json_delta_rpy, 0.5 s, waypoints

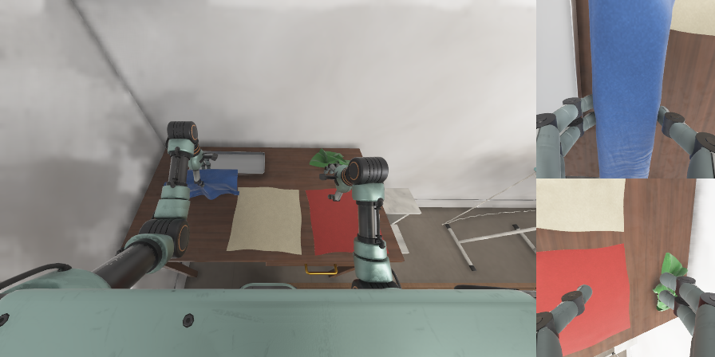R 503 -222 990, 42 5 -91, 91 0 42, 80, tips 0 -49 146, 12 48 147, -12 48 147. L 568 286 943, 0 0 -100, -100 0 0, 65, tips 0 42 145, 12 -40 147, -12 -39 147. Base. Head 0 55. Camera 127 24 1560, 57 -1 -82, 0 -100 2

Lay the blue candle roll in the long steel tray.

{"right": {"position": {"x": -0.3, "y": 0.1, "z": 0.5}, "rotation": {"roll": 0.6, "pitch": 0.2, "yaw": -0.1}, "thumb": {"thumb_x": 0.0, "thumb_y": 0.0, "thumb_z": -0.1}, "index": {"index_x": 0.0, "index_y": 0.4, "index_z": 0.0}, "middle": {"middle_x": 0.0, "middle_y": 0.4, "middle_z": 0.0}}, "left": {"position": {"x": -0.8, "y": 0.5, "z": 0.5}, "rotation": {"roll": 0.1, "pitch": -0.1, "yaw": 0.5}, "grip": 0.40, "thumb": {"thumb_x": 0.0, "thumb_y": -9.5, "thumb_z": -1.0}, "index": {"index_x": 0.0, "index_y": 6.7, "index_z": -0.7}, "middle": {"middle_x": 0.0, "middle_y": 6.8, "middle_z": -1.0}}, "base": {"forward": 15.1, "left": -7.0, "turn_left": 0.0}, "head": {"pan": 0.1, "tilt": 0.0}}
